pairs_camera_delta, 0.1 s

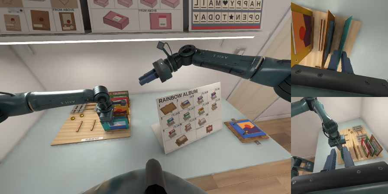R -15 -72 431, -87 44 22, -12 -62 77, 20. L -191 143 552, -1 74 68, 12 67 -73, 12. Base. Head 4 39. Camera 555, 0 -78 -63

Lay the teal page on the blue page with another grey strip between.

R: position x=+0 y=+0 z=+0 | L: position x=+0 y=+0 z=+0 rotation rx=+0.0 ry=-0.1 rz=-0.1 grip=-12 | base forward=+0 left=+0 turn_left=+0.0 | head pan=+0.0 tilt=-0.1
